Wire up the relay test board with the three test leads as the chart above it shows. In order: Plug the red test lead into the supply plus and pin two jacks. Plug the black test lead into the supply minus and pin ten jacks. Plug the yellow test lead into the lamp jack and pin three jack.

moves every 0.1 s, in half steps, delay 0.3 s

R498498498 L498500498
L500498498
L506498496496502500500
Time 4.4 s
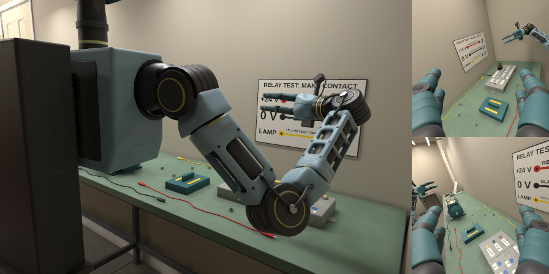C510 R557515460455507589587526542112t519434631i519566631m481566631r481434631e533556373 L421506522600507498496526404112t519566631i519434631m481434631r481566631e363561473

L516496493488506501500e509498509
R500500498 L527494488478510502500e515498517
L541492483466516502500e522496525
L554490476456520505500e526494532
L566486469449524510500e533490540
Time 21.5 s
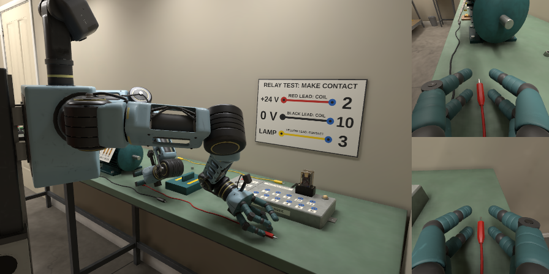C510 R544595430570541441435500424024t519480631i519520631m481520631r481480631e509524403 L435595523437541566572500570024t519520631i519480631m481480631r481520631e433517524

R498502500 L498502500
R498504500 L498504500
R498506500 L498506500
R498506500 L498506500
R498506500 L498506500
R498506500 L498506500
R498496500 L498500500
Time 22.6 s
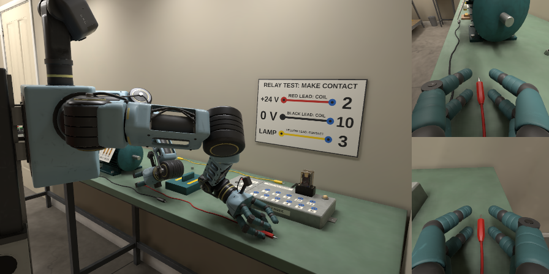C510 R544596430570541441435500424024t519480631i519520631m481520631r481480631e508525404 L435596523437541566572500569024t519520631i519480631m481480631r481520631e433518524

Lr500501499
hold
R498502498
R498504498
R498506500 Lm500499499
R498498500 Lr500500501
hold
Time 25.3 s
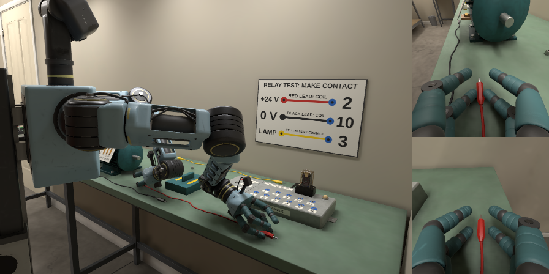C510 R544596430569541441435500424024t519480631i519520631m481520631r481480631e509525403 L435596523437541566572500570024t519520631i519480631m481488632r481512632e433518524

L498500500
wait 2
Rm500485498r500515498
hold
Rr500513498
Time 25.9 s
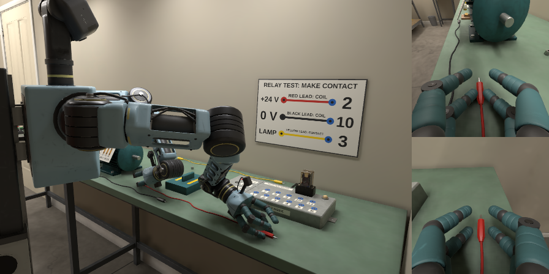C510 R544596430569541441435500424024t519480631i519520631m481520631r481480631e508525403 L435596523437541566572500570024t519520631i519480631m481489632r481512632e433518524

Rm500489498r500511498
Rm500484495r500517495
Rm500483495
hold
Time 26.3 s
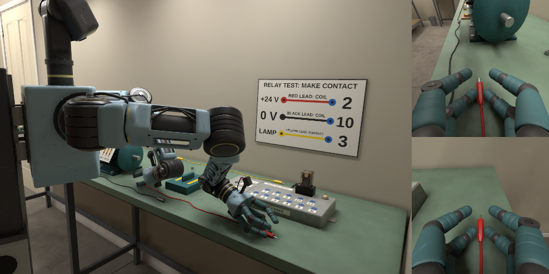C510 R544596430570541441435500424024t519480631i519520631m481512631r481488631e508525403 L435596523437541566572500570024t519520631i519480631m481489632r481512632e433518524

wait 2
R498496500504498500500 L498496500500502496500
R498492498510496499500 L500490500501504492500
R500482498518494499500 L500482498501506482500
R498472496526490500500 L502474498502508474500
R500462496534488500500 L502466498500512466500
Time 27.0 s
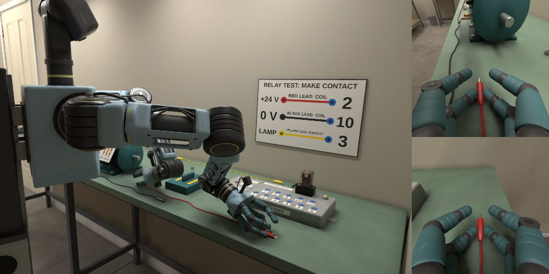C510 R544596430570541441435501424024t519480631i519520631m481511633r481489633e509525403 L435596523437541566572499569024t519520631i519480631m481489632r481512632e433518524

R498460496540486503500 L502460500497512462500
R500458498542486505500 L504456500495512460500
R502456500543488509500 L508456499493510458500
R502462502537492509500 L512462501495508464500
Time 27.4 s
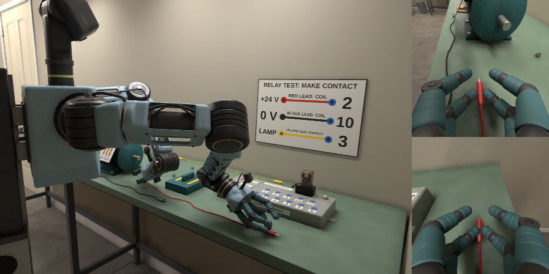C510 R544592430573549451439512421024t519480631i519520631m481506631r481494631e510520395 L436592523447549569575489566024t519520631i519480631m481489632r481512632e431511526

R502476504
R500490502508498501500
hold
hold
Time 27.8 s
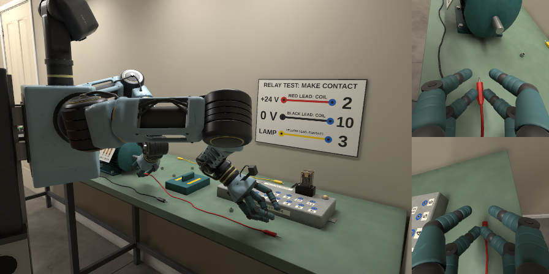C510 R544586430573562471444529422024t519480631i519520631m481506631r481494631e508515379 L438585523465562570574472561024t519520631i519480631m481489632r481512632e425500531

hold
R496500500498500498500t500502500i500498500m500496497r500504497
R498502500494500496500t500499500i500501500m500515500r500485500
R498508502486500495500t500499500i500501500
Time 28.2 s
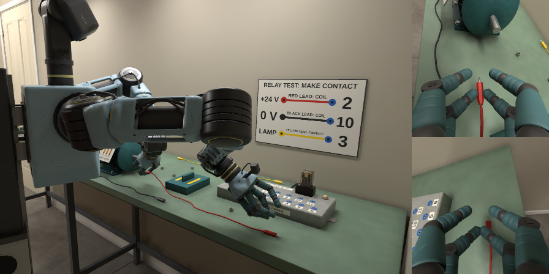C510 R545585431573564474445532423024t519480631i519520631m481506631r481494631e508515377 L439584523468563570574470561024t519520631i519480631m481489632r481512632e424499531

R498514502477500494500t500499500i500501500
R498520502472502494500
R498524502465502492500m500502500r500498500
R498524504463504493500
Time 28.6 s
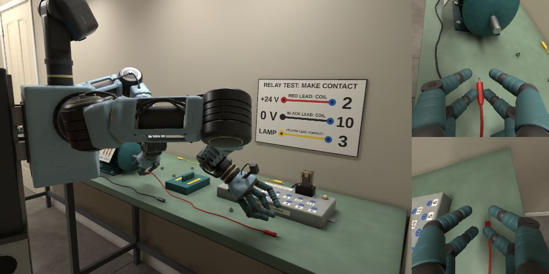C510 R545585430574562472445530422024t519480631i519520631m481514631r481486631e508515379 L439584523468563570574470561024t519520631i519480631m481489632r481512632e424499531

R498526504462504495500
R498526504466504496500
R498524502472504498500
R498522502480504497500
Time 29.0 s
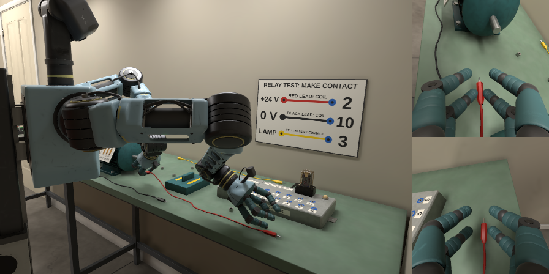C510 R545589431576552460445516418024t519480631i519520631m481520631r481480631e509518390 L439584523468563570574470561024t519520631i519480631m481489632r481512632e424499531

R498518500488502499500
R498514500
R498508500
R498504500500500500500
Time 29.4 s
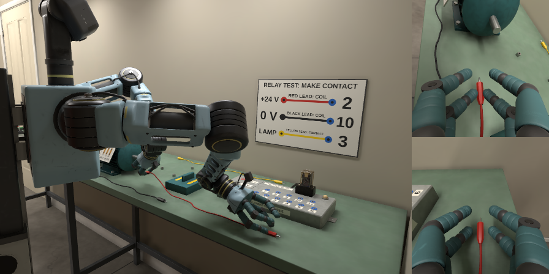C510 R545593431575542449443502418024t519480631i519520631m481520631r481480631e509522400 L439584523468563570574470561024t519520631i519480631m481489632r481512632e424499531

hold
hold
R498498498
hold
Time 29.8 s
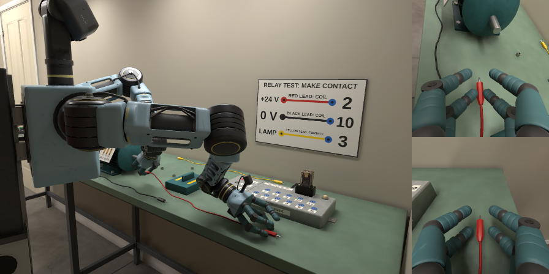C510 R545596431575541448443500418024t519480631i519520631m481520631r481480631e509524401 L439584523468563570574470561024t519520631i519480631m481489632r481512632e424499531

hold
R498500500
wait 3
Rm500492500r500508500
Rm500484498r500515498
Rr500514498
Rr500510498
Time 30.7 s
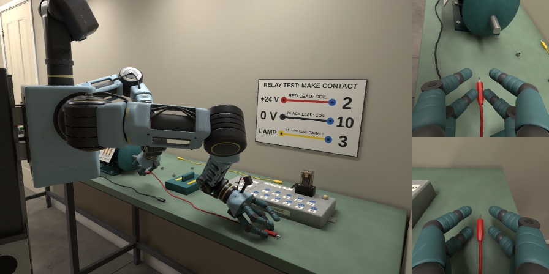C510 R545596431575541448443500418024t519480631i519520631m481520631r481480631e509524401 L439584523468563570574470561024t519520631i519480631m481489632r481512632e424499531

Rm500487496r500514496
Rm500486495r500516495
Rr500515495
hold
Rm500486494
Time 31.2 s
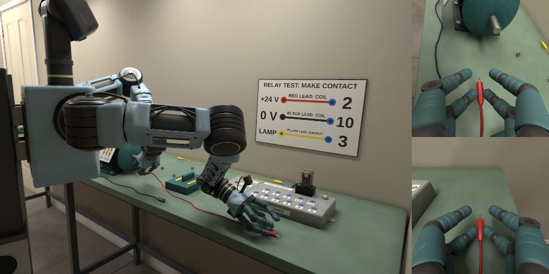C510 R545596431575541448443500418024t519480631i519520631m481511632r481489632e509524401 L439584523468563570574470561024t519520631i519480631m481489632r481512632e424499531

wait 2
R500496498504498500500 L500496500500500498500
R500492498510496499500 L500490500502502494500
R500482498518494501500 L502482498503504488500
R500474498526490502500 L504474498503504484500
R500466496534488506500m499490496r500508497 L506468498505504480500
R502460496541488507500m500491496r500508496 L506464500504506478500
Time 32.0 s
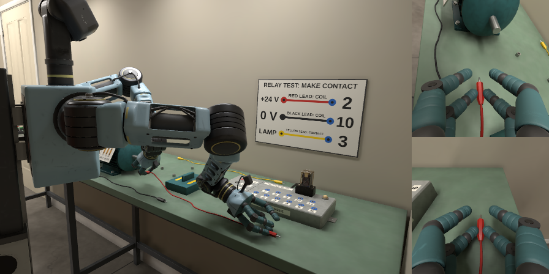C510 R545595431575542449444502418024t519480631i519520631m481511632r481490632e509524400 L439584523469564571573469560024t519520631i519480631m481489632r481512632e424498531

R502456498543488511500m500491496 L508460497504506476500
R502462500537490509500r500509496 L508466499502506478500
R500476500523494506500 L504478500
hold
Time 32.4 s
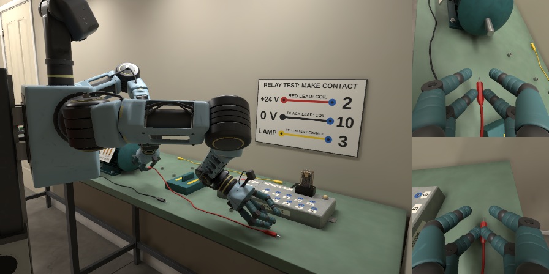C510 R546590431577552463449516416024t519480631i519520631m481506630r481495630e509518389 L441579523478565573571459558024t519520631i519480631m481489632r481512632e421494532

hold
hold
hold
hold
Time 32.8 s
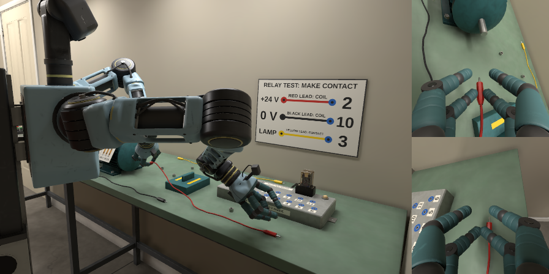C510 R546586431576561476451528417024t519480631i519520631m481506630r481495631e508515378 L442574522487566574568452555024t519520631i519480631m481489632r481512632e418490532

hold
hold
hold
hold
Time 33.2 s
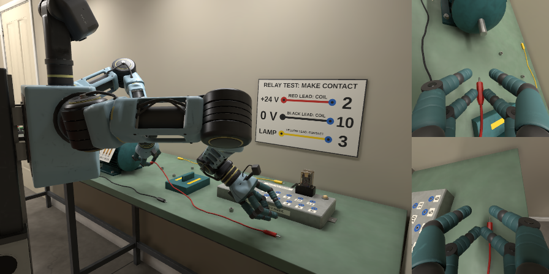C510 R546586431576561476451528417024t519480631i519520631m481506630r481495631e508515378 L442575523486566574568452555024t519520631i519480631m481489632r481512632e418490532

R498500500496500498500t500501500i500499500m500501499r500500499
R496504500492502497500t500501500i500499500m500515501r500485501
R496510500483504493500t500500499i500499500
R494516500475508492500t500499500i500501500
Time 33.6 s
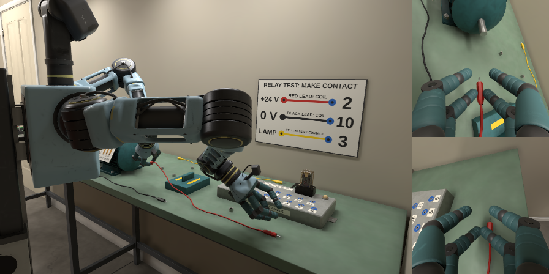C510 R546586431576561476451528417024t519480631i519520631m481506630r481495631e508515378 L442575523486566574568452555024t519520631i519480631m481489632r481512632e418490532

R494520500467510492500i500501500m500505500r500494500
R494524500463512493500
R494526502464512495500
R494526502468512494500
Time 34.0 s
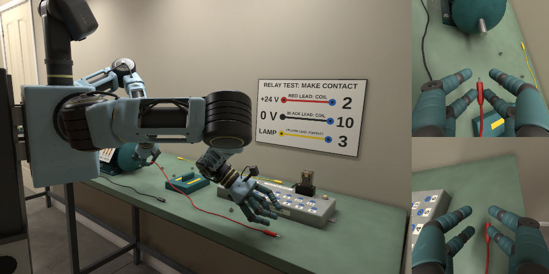C510 R546588431577556469450522416023t519480631i519520631m481519631r481482632e509516383 L442575523486566574568452555024t519520631i519480631m481489632r481512632e418490532

R496524502476508498500t500501500
R496520500484506499500
R498514500
R498510498
